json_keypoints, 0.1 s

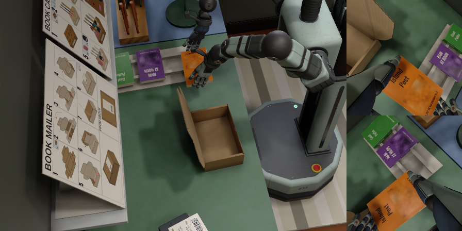R 460 -75 173, 18 86 -48, 25 -51 -82, 29, tips 47 87 63, 23 124 76, 4 133 81, -15 125 76. L 461 -17 171, 15 -86 -49, -26 -51 82, 26, tips 46 -87 63, 22 -122 80, 3 -129 85, -15 -122 81. Base. Camera 621 1200 1653, -2 -56 -83, -99 13 -7
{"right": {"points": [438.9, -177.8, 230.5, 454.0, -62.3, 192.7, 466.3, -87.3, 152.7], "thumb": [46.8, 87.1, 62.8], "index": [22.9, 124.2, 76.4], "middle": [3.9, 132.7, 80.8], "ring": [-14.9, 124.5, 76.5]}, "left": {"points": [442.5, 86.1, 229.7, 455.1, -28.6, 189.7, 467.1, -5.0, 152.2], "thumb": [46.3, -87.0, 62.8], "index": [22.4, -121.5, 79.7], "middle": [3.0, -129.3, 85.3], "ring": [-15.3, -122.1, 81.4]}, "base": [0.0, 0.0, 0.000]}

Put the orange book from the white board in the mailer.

{"right": {"points": [425.7, -135.2, 240.3, 439.7, -21.9, 199.8, 447.6, -37.7, 171.9], "thumb": [46.7, 86.6, 63.2], "index": [21.8, 113.5, 88.1], "middle": [4.9, 122.7, 91.8], "ring": [-15.9, 118.5, 84.5]}, "left": {"points": [429.3, 115.6, 239.3, 440.9, 2.8, 197.2, 448.7, 17.6, 171.1], "thumb": [46.4, -86.9, 62.9], "index": [22.4, -113.5, 87.7], "middle": [4.9, -122.5, 92.1], "ring": [-14.4, -115.3, 88.2]}, "base": [-0.2, 0.2, 0.000]}
